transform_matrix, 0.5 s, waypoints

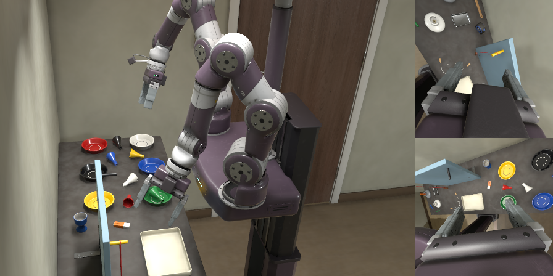R 256 -381 469, 31 31 -90, 7 -95 -30, 94. L 295 156 406, 47 20 -86, 82 -47 34, 94. Camera 446 1210 1281, -22 -83 -51, -97 22 6
right matrix: 0.947 0.068 0.313 0.256 -0.033 -0.951 0.308 -0.381 0.318 -0.302 -0.899 0.469; gripper: 0.094
left matrix: 0.334 0.816 0.472 0.295 0.861 -0.468 0.200 0.156 0.384 0.339 -0.859 0.406; gripper: 0.094

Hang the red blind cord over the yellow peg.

done
